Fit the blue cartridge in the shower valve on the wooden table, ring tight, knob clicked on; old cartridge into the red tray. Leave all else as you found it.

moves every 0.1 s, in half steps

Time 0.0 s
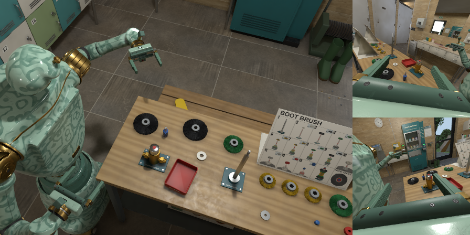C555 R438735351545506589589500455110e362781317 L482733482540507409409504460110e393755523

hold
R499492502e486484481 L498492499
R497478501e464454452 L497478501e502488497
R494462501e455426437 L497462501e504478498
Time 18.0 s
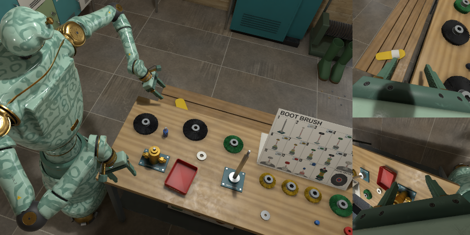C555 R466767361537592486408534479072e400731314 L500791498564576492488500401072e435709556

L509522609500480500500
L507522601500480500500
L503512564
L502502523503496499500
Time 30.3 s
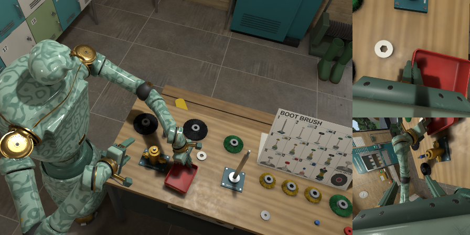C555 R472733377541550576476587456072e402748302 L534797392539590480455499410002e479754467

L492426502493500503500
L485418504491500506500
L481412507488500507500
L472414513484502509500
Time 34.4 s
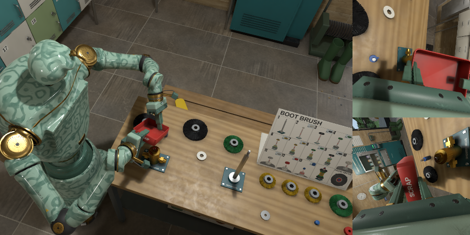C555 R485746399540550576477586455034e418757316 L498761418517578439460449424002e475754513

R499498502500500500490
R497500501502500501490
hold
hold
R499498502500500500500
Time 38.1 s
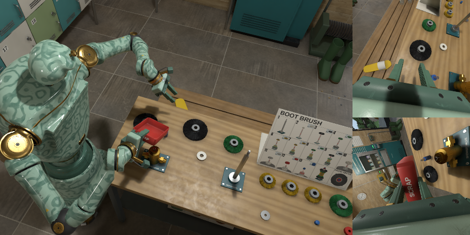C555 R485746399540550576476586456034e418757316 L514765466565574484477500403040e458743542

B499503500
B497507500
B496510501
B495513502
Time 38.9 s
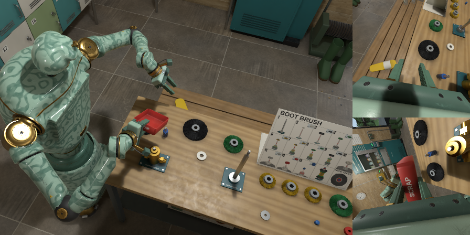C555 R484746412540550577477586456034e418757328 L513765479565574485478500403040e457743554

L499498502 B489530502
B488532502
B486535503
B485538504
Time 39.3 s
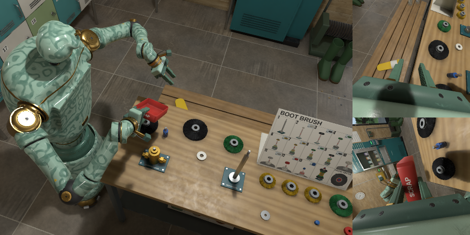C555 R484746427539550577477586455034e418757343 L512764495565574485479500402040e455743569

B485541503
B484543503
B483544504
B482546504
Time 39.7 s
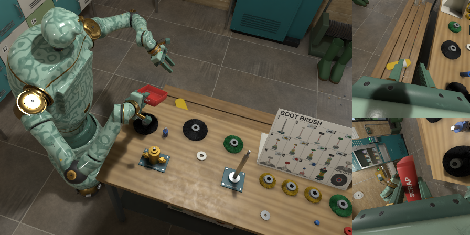C555 R483746451538550578478586455034e418757363 L510764519565574486480500402040e453743590

B481548504
B481550504
B481552504
B480553504
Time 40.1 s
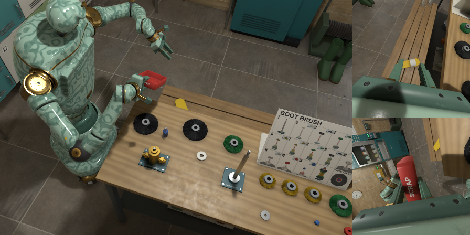C555 R481746476537550578478586455034e418757387 L508764544566574487481500402040e450743614

B479553505
B479554505
B479554504
B479555504
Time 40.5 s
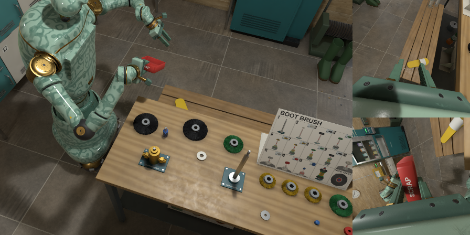C555 R479746502536550578479586454034e417757412 L505765570566574488482500402040e446743640

B479555505
B479555505
B479554504
B480554504
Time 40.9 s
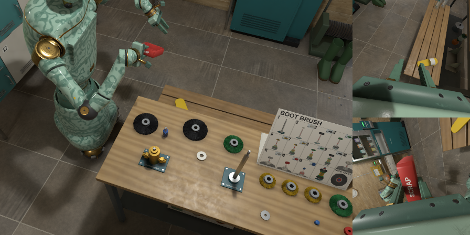C555 R477746529535550579479586454034e416757438 L501764597566574489483500401040e442743666

B480553505
B480552505
B481550504
B482548504
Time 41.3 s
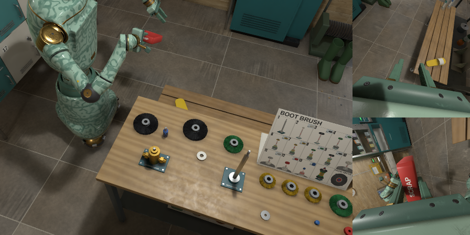C555 R474746554534550579480586454034e414757463 L498764623566574489485500401040e437743691

B482547504
B483545503
B483543503
B484540504
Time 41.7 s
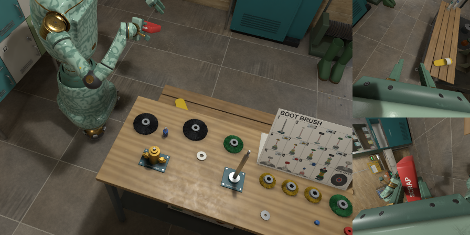C555 R472746575533550580480586454034e413757484 L495764645566574490486500401040e433743712

B485538503
B487535503
B488533503
B489530502
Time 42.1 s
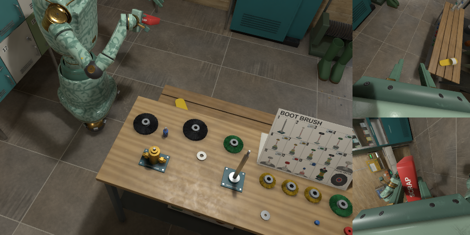C555 R470746592533550580481586453034e412757501 L492764662566574491487500401040e430743730

B490527502
B491524502
B492521502
B493517502
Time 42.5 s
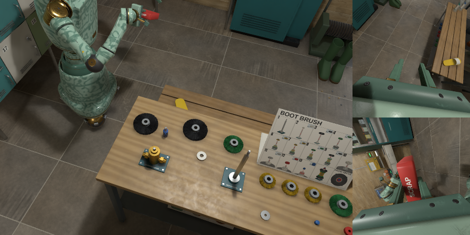C555 R469746604532550580481586453034e411757513 L490764673566574491487500401040e428743741

B495513501
B496510500
B497507500
hold
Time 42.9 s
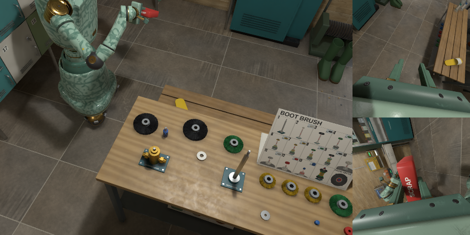C555 R468746608532550580481586453034e410757518 L490764677566574491487500401040e427743746

hold
hold
R509540501496504495500 L487530487478482514540
R518582505489506491500 L474560473457466529540
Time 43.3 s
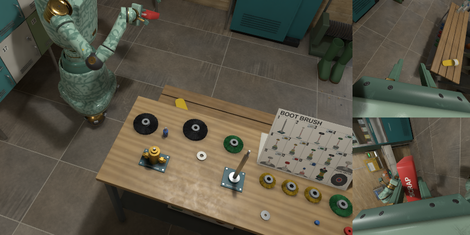C555 R469752608534551578482586452034e409759518 L488769675562578489497488401058e427744746

R521602504486506488500 L471570468451458534540
R515600503486506488500 L469564470455458535527
R508602503484506487500 L466560472457456536500
R505604503483504486500 L466558472460454536500
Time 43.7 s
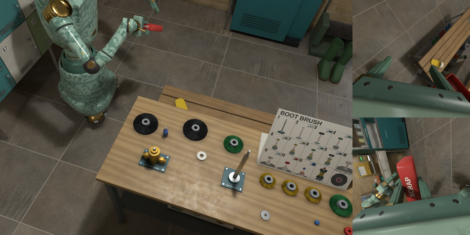C555 R472774608542557571488581442034e403770522 L481783669545586478535460415100e426749745

R502602501482502488500e462550521 L466554475464454536500
R498598499482502488500 L468550476466456537500
R494598498480502487500 L466548475466454537500
R489600498478500486500 L467546478467450538500
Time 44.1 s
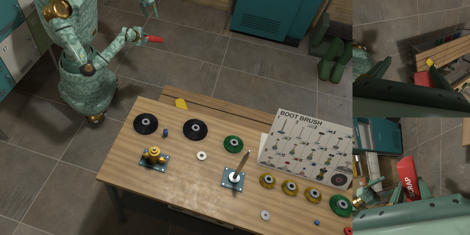C555 R472796608548562562495572431034e395780526 L474794663530590468572457445100e424753744

R489602495476498486500 L468542479471450541500
R487602491474498485500 L470540480473450540500
R486600488471496486500 L472538481475448541500
R484600485470494487500e465526517 L469538482476446544500
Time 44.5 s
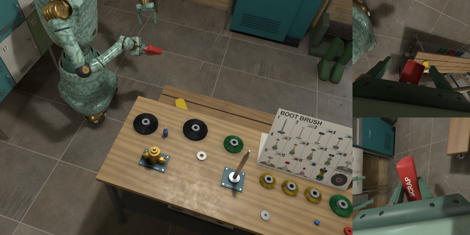C555 R469818606553568550505557418034e388785528 L468803659516590459596476486100e422757744

R482600481468494486500 L473536482476446544500
R478600478467492485500 L477532485478448543500
R479598474464490486500 L480530487481448543500
R478598468463488487500 L482528488484448542500
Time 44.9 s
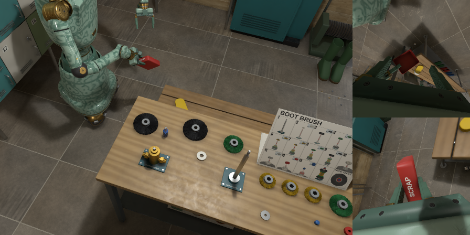C555 R464840601557574536516533407034e381790532 L463810656505586449596510527100e419760743

R476596465462486489500 L485526490485450541500
R475590462459484490500 L487526491485452541500e485518497
R474588459459482490500 L488526492486450543500
R474586456458480491500 L490524493487448544500
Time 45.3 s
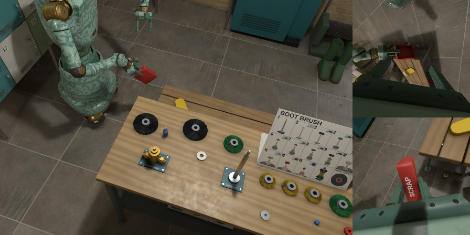C555 R459860592559578521531502405034e378792533 L461816654499581441571542556100e416764743

R472584452457476493500 L493524493487448544500
R469580448457474493500 L494524494486446546500
R469574446458474494500 L495526497488446547500
R470570444457474496500 L498524499488448547500
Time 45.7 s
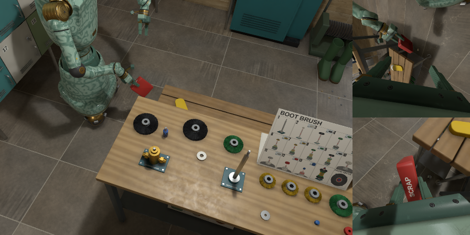C555 R453875582560579509546475415034e376793534 L460821653497575434531564570100e414766742

R472562445459474497500 L501522498489450546500
R472558445461472498500 L503522499491450547500
R469556441460470500500 L503524502490450548500
R469552441458470501500 L504526505490450548500
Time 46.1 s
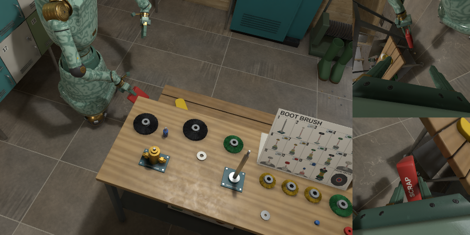C555 R447889568561579497563449442034e376793536 L461827653498567426473571565100e412768742

R468548440460468502500 L506526506490450548500
R466546439462468503500 L506524506490452548500
R466542439463468505500 L506524506490452548500
R469534446465470506500 L506526509488450550500
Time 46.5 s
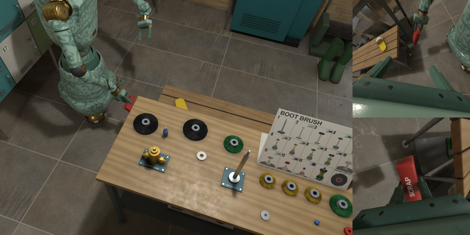C555 R440899554561579489575439476034e377794537 L462832654502561421429556542100e410770741

R481520468478482504500 L507528512488450550500
R492506490492494502500 L507528512488452547500
L506528513488454547500
L504528515488456547500
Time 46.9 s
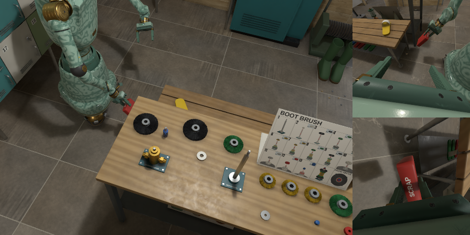C555 R438900552560579487577438484034e377794538 L464838657509556418404527507100e408773740

L504530515488456547500
L503530514489458546500
L501518510493474529500
hold
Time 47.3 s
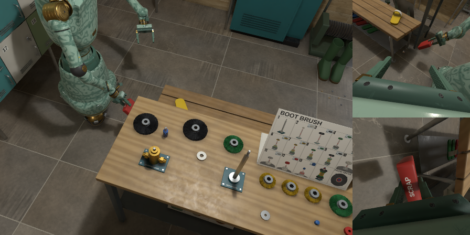C555 R438900552560579487577438484034e377794538 L464843659515553417402500483100e406775739

L500498500500498500500
L500498500
hold
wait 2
R500502500 L498502499
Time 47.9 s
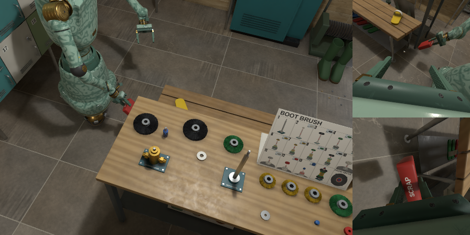C555 R438900552560579487577438484034e377794538 L464843659515553417402500482100e406774739

R498510499e496512499 L498510499e497514498
R497522501e496524495 L497522501e498526499
R497534501e499536490 L499534502499500502500e502536501
R498542499500500500500e501544491 L502542501e504542501
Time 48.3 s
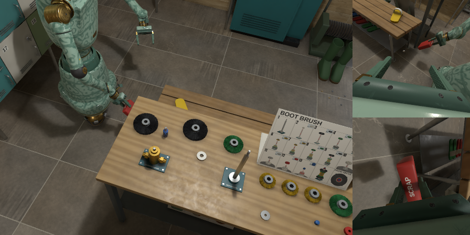C555 R438904552560579487577439484034e377799537 L464847659515553417402500482100e405779739

R498550499e504548498 L500550500e504548498
R499554502e507548504 L498554499e502550497
R499548502e507546497 L498550499e503546499
R498542499500500500500e503544488 L500542500502500501500e505540503
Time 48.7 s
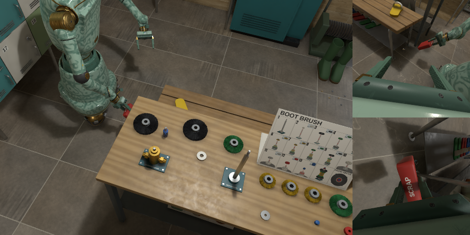C555 R437916552560579487577439484034e378809537 L464860659515553416402499482100e406790739

R498540499e502544487 L500540500e507538504
R500540500e504544491 L497542501e505540503
R501542498e504544493 L499544502e503540502
R500540500e504544491 L500540500e505540503
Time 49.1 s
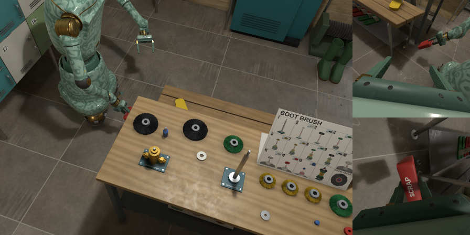C555 R437926552559579487578439484034e379819535 L464869660514554417402499482100e407798739

R500538500e503544488 L498540499e507538504
R500540500e504542491 L498540499e505538503
R500540500e504544493 L500540500e506540502
R500538500e503542492 L500540500e506538502
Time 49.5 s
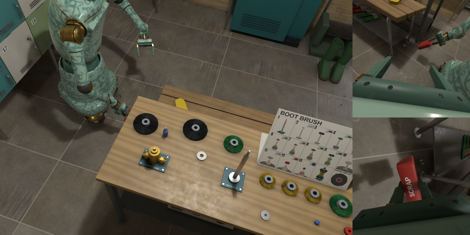C555 R437935552559579487578439484034e380828533 L464878659514554417402499482100e408806740

R500538500e502542489 L500538500e505536503
R501540498e504544493 L500540500e506538502
R501540498e504542493 L500540500e506538502
R503536499e503542492 L500538500e505536503
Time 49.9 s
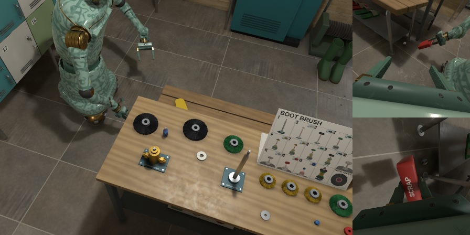C555 R437943552559580488578439484034e381837532 L464886659514554417402499482100e409814741

R503536499e501542491 L500536500498500499500e505536503
R503532499e501540488 L500532500e506532506
R503522499499500497500e499534483 L501522498e507526507
R504510498e498520489 L501510498e504514505
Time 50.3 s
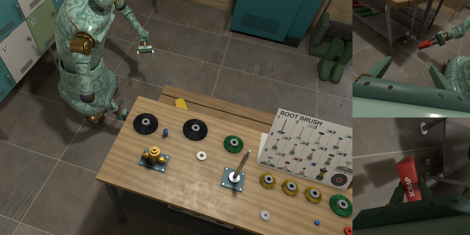C555 R438950552559580488578439484034e381845529 L464893660514553417402499482100e411821742

R504500498 L500502500499500497500
R501498498
hold
L500502500
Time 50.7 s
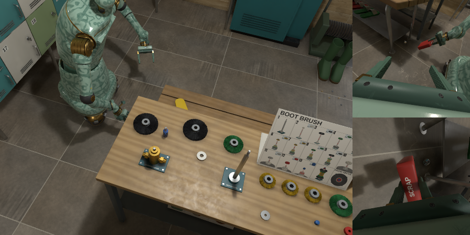C555 R438951552560579487577439484034e381846529 L464894659515553416402500482100e410822742

L500500500
R492508497499502497500 L495512489
R475526491497504491500 L485540468502500501500
R459540485496506485500 L477560451
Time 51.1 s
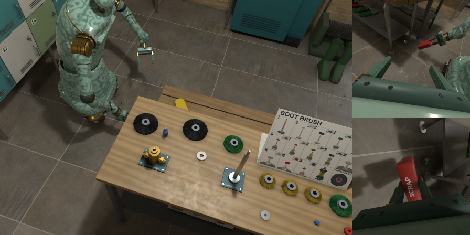C555 R437953551562577486575436483034e380847532 L463898656515553417402500482100e410825740

R452546482497506483500 L474566445504500501500
R461536486498504489500 L474566445
R480518494499502494500 L474568445
L475568447503500499500
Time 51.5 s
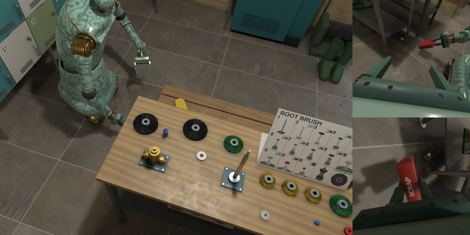C555 R429960548569571483569429483034e380851543 L458912644515554417402500482100e409837728

R498498499 L475566447504500501500
L475566447
L473566446503500502500
L473566446
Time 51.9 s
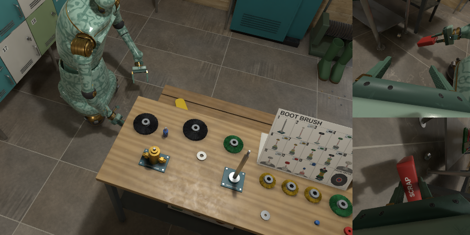C555 R429960548569571483569429483034e380851543 L453927632514556418402500483100e407846713

L476566446504500501500
L480554458
L490528479
hold
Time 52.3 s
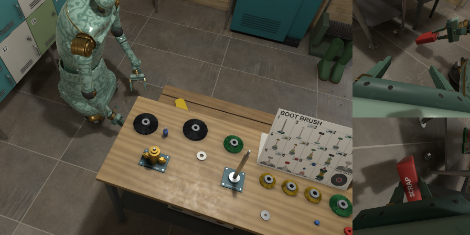C555 R429960548569571483569429483034e380851543 L449937624514557419401500483100e406851699

hold
hold
hold
hold
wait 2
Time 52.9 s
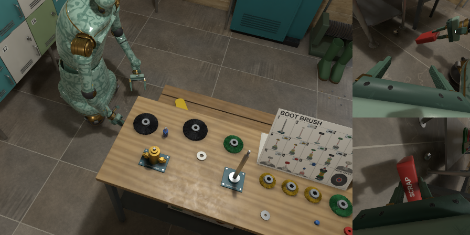C555 R429960548569571483569429483034e380851543 L449938624514558419402500483100e406851699

hold
B503500500
B507500500
B510500500
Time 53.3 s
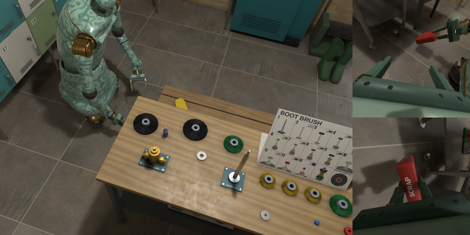C555 R431960547569571483569429483034e381851543 L451938623514558419402500483100e407851699

L500500500 B513500500
B517500500
R500500500 B520500500
B523500500
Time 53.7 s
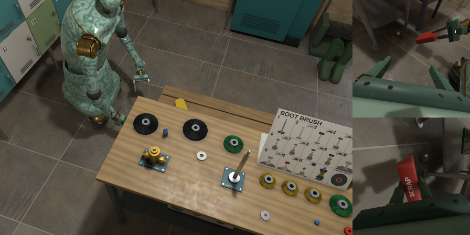C555 R439960546569571483569429483034e388851541 L458938622514558419402500483100e414851697

B524500500
B526500500
B527500500
B527500500
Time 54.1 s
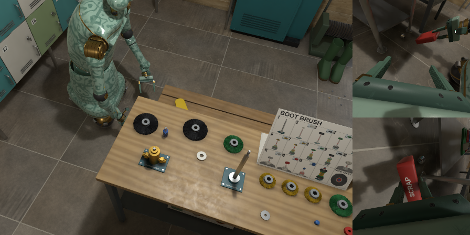C555 R450960544569571483569429483034e399851539 L469938619514558419402500483100e425851695

B527500500
B527500500
B526500500
B524500500
